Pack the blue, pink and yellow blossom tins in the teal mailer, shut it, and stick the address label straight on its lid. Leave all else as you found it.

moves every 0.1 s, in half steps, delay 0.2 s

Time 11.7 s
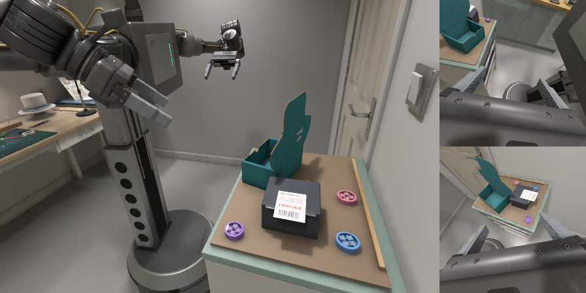C526 R473532354571568518524500403110e361497350 L495546496470558425407499536110e519528606

hold
B503500495
B509500484
B518499467
R502502496 B527499451
L505502494 B534498439
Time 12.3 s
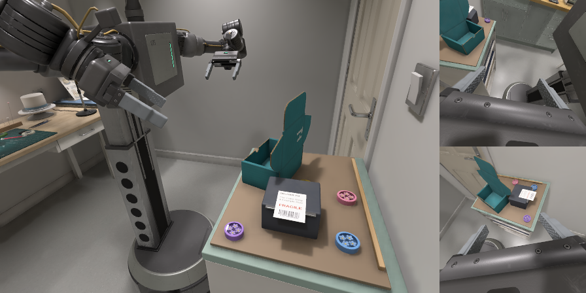C526 R470532353572568516521500402110e361497351 L497545493468558425408499539110e523528604

B538498432
R500502497 B540497427
B541497427
B538497431
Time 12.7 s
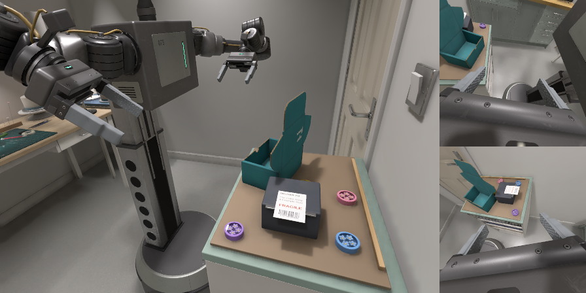C526 R458532340573568503504500400110e350497357 L509546473455558432416498554110e551528580

B533498442
B526499455
B517499471
R499496506 B508500485
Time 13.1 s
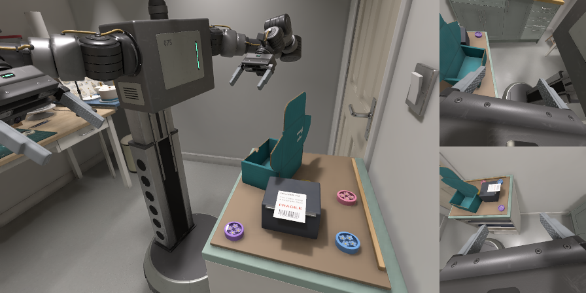C526 R442533329573568489485500401110e339497368 L518546450443558442428498569110e580528546

R499496506 L498498507
hold
hold
hold
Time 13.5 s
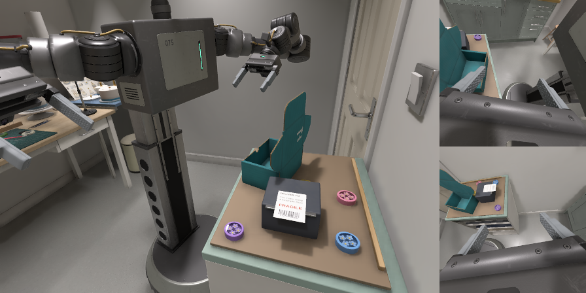C526 R439532327572568486481500402110e337497370 L519546446441559444431499572110e587528535

hold
R500504500 L500504500
R498512501e500514500 L498512501e500514500
R498528501e500530500 L498528501e500530500
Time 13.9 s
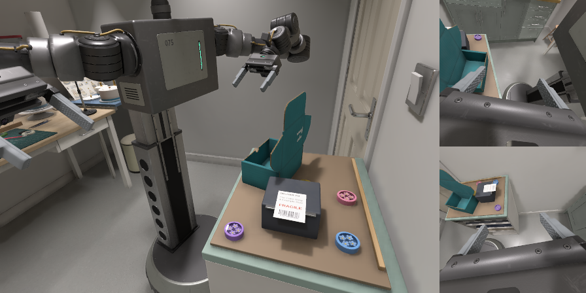C526 R439532327572568486481500402110e337497370 L519546446441558444431499572110e587528536

R500544500e500542500 L500544500e500544500
R502556499e498546501 L502556499e498552501
R502552499e500544500 L502552499e498548501
R501544502e500542500 L500544500e500542500
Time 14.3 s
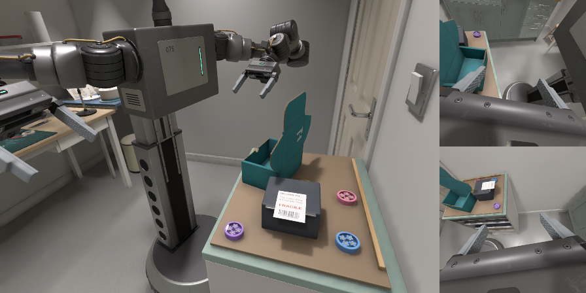C526 R439539327572568486481500402110e336502370 L519553446441558444431499572110e587533536

R500540503e500542500 L500540503e500540500
R498540501e500542500 L500540503e500540500
R500538500e500540500 L500538500e500540500
R500538500e500538500 L502538499e502538499
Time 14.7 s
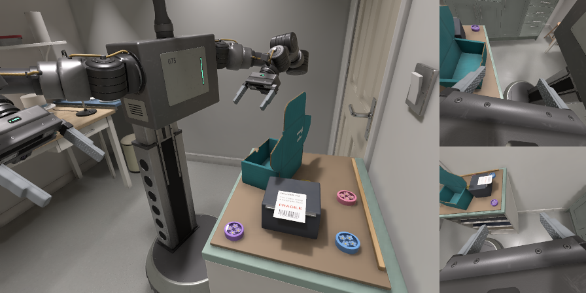C526 R439549328572568486481500402110e336511370 L519562446441558444431499572110e587543536

R500536500e500540500 L500536500e502538499
R500526500e502538499 L500526500e503530498
L500512500
R500502500 L500502500
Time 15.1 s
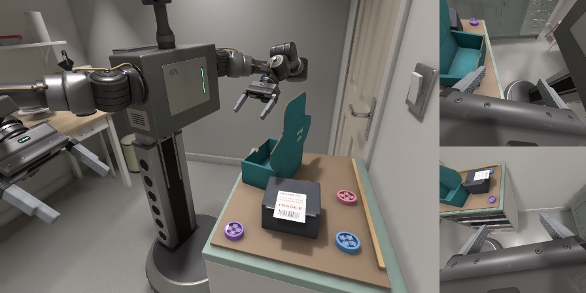C526 R439557327572568486481500402110e336520370 L519570446441558444431498572110e587551536

hold
hold
hold
R503502500 L503500500
R518504504499496498500 L518496497503496500500
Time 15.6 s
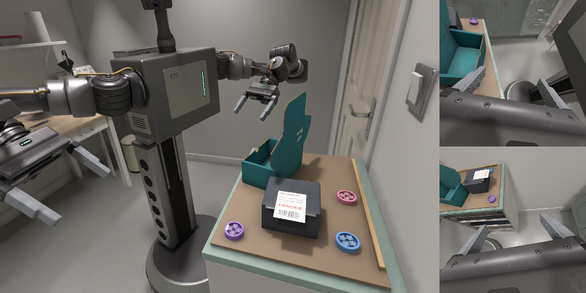C526 R439557327572568486481500402110e337522370 L519571446441558444431499572110e587553536

R540506507498490497500 L536492495507490500500
R570510509498484497500 L563484490510482500500
R593514512498478497500 L583480487513474497461
R608516516498476497500 L593478487513468497500
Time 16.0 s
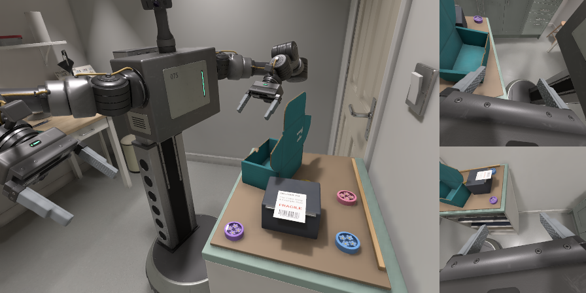C526 R444558328574567489485499401110e338523368 L524569445444560444427497569110e587551537

R613514517498474497500 L596476490512464496460
R615512518497476500500 L593474497508460494460
R615512518498478501495 L588470503506460491460
R614512521497480502500 L583468510504462489500
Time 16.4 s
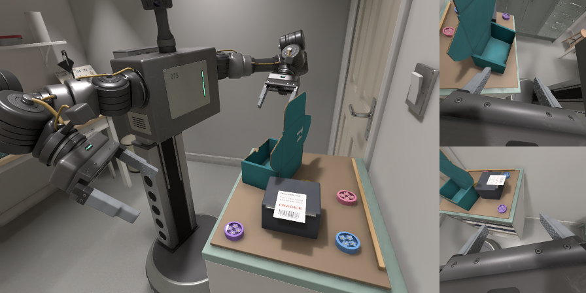C526 R466561331576565501503498400110e352528350 L543565443459566438414493550083e588544540

R614510521498480504484e633538424 L577468514503466490500
R614508521496484505500 L563474513501474492500e493464528
R614508521496486508490 L544482512502482493500e494464522
R612510525497490510500 L523492507e497474515
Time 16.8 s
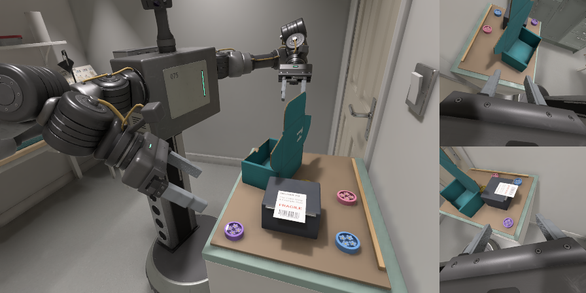C526 R489563335573567511517497402094e377537332 L559558445480570431404498526050e587537545

R612510525497492510490e639492474 Le499490508
R612510528497496512500e631470488 L500500500499500498500
R610510529497500512492e628456496 Le498500501
R610512532497504515500e628448506
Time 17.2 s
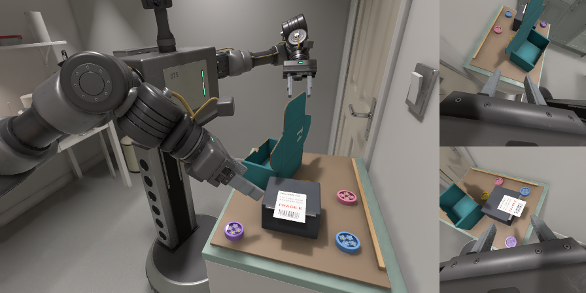C526 R512566340568572515525496403074e407539324 L563557446485571431402500521050e586532549

R606516533497506515500e626448517
R605518535498510517500e626446527
R602522538498512517500e630456539
R598526543497516520500e630466549
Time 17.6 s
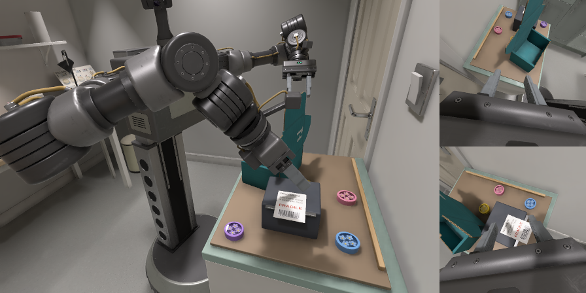C526 R535568347560579512523497403066e433529325 L563557446486571431402500521050e586532549

R596532547499518521500e630466562 L500498500
R592538551500520520500e624460574
R587546552500522520500e619470583
R575552548499522518500e610492585
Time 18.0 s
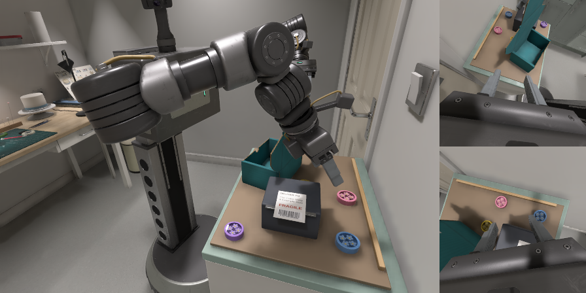C526 R555574356548587505512499401066e460521335 L563557446486571431402500521050e586532549

R561554544501520517500e595508581
R540552530501516514500
R524542515502512509500
R509524506
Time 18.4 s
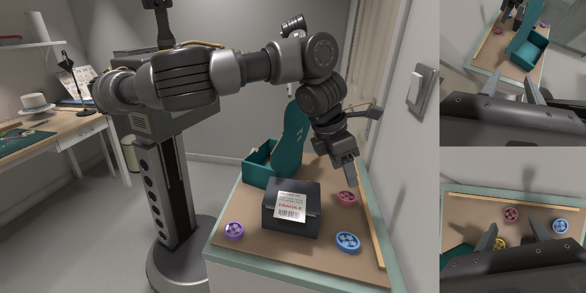C526 R570584366537593499498500400066e483518352 L563557446486571431402500521050e586532549

hold
hold
hold
hold
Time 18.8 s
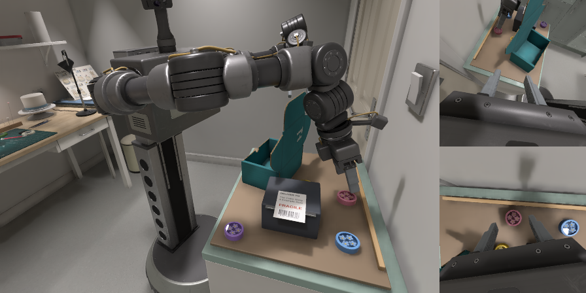C526 R572589367534594498495500400066e488521358 L563556446486571431402500521050e586532549

hold
R503518500
R507536500
R510550500
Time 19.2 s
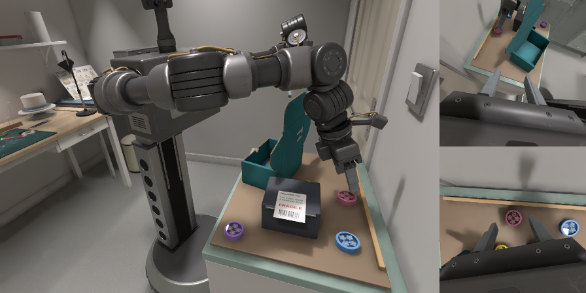C526 R572589367534594498495500400066e488521358 L563557446486571431402500521050e586532549

R512552499500500500488
R507544500
R504536499
R503518500
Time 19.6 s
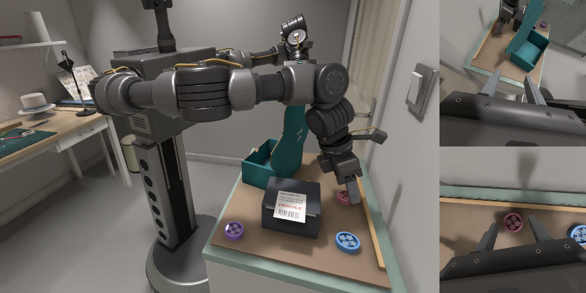C526 R574599367534594498495500400057e490526359 L563557446486571431402500521050e586532549

hold
hold
R500500500500500500484
hold
hold
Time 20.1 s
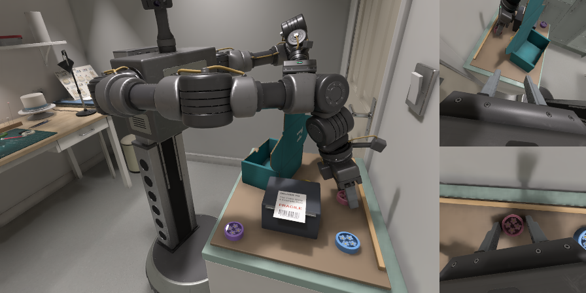C526 R574602367534594498495500400054e491529359 L563557446486571431402500521050e586532549

hold
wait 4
R493480500
R484458499500502500500
R473432488500510497500
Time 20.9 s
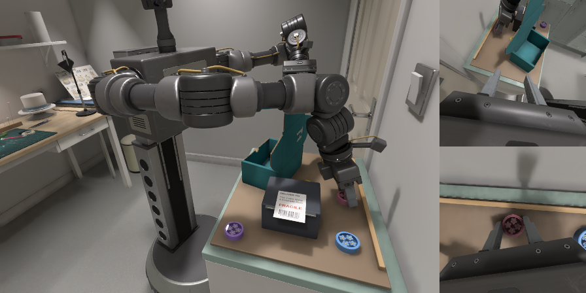C526 R574602367534594498495500400043e491529359 L563557446486571431402500521050e586532549

R462420474499520496500
R454412462498524494500e452440464
R447408460498526494500e442420467
R439408463501528494500e438406475
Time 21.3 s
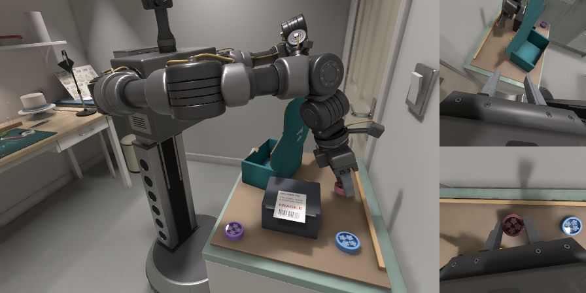C526 R570591365536593496488500401043e486522354 L563557446485571431402500521050e586532549

R433408468499528496500e431394485
R426414476500526497500e431402492
R422416484499526498500e430410498
R417424493500524500500e431416505
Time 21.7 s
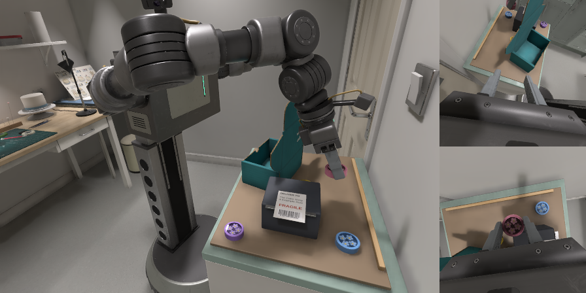C526 R558572357539591488469500405043e473504349 L563557446485571431402500521050e586532549

R412426504501522502500e430416511
R410438524501520502500e432420519
R411452545501518504500e443430524
R418476568502516506500e458438534
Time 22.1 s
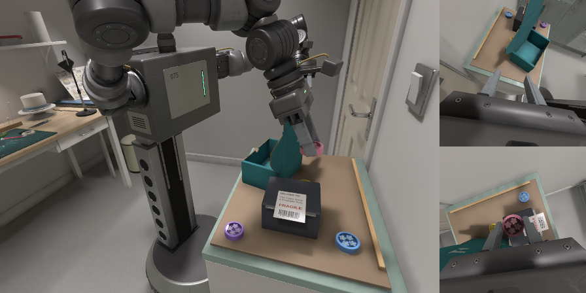C526 R541556355537591481453501412043e458486349 L563557446485571431402500521050e586532549

R429496585505514506500e481450537
R450522596505512506500e514470537
R472540602506510508500e544486537
R492556602506506511500
